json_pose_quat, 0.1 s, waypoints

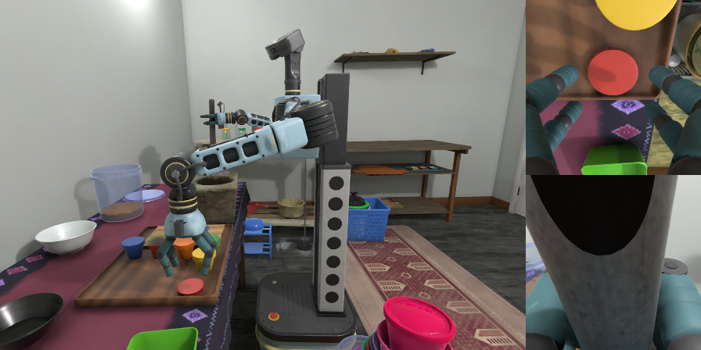R 523 -323 1078, 95 31 -5, 31 -95 0, 0, tips 19 12 115, 19 -17 84, -19 -20 80, -19 10 103. L 318 582 774, 0 0 -100, -100 -4 0, 58, tips 19 37 131, 19 -37 131, -19 -38 131, -19 38 131. Base. Camera 118 1118 1106, 5 -97 -22, -100 -5 -2
{"right": {"position": [0.523, -0.323, 1.078], "rotation": [0.107, -0.715, -0.114, -0.681], "gripper": 0.000, "thumb": [0.019, 0.012, 0.115], "index": [0.019, -0.017, 0.084], "middle": [-0.019, -0.020, 0.080], "ring": [-0.019, 0.010, 0.103]}, "left": {"position": [0.318, 0.582, 0.774], "rotation": [0.000, 0.722, -0.692, -0.002], "gripper": 0.058, "thumb": [0.019, 0.037, 0.131], "index": [0.019, -0.037, 0.131], "middle": [-0.019, -0.038, 0.131], "ring": [-0.019, 0.038, 0.131]}, "base": [0.000, 0.000, 0.000]}

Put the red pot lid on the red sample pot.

{"right": {"position": [0.523, -0.321, 1.079], "rotation": [0.107, -0.721, -0.117, -0.674], "thumb": [0.019, 0.026, 0.103], "index": [0.019, -0.021, 0.085], "middle": [-0.019, -0.022, 0.085], "ring": [-0.019, 0.017, 0.092]}, "left": {"position": [0.317, 0.584, 0.773], "rotation": [0.000, 0.725, -0.688, -0.003], "thumb": [0.019, 0.038, 0.131], "index": [0.019, -0.038, 0.131]}}
